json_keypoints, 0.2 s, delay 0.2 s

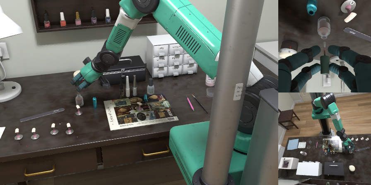R 626 404 861, 50 48 -72, -69 72 -1, 12, tips 18 -14 146, 18 14 146, -18 15 147, -18 -15 147. Camera -458 405 1459, 83 -19 -52, -23 -97 -1
{"arm": {"points": [565.4, 346.7, 947.3, 636.8, 392.3, 860.8, 614.8, 415.2, 860.6], "thumb": [18.4, -14.0, 146.2], "index": [18.4, 13.7, 146.3], "middle": [-18.4, 14.7, 146.5], "ring": [-18.4, -14.5, 146.6]}}

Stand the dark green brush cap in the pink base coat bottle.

{"arm": {"points": [566.1, 344.6, 932.0, 637.5, 391.1, 846.0, 615.7, 413.9, 846.0], "thumb": [18.4, -14.2, 146.2], "index": [18.4, 13.8, 146.1], "middle": [-18.4, 8.8, 144.5], "ring": [-18.4, -8.5, 144.6]}}
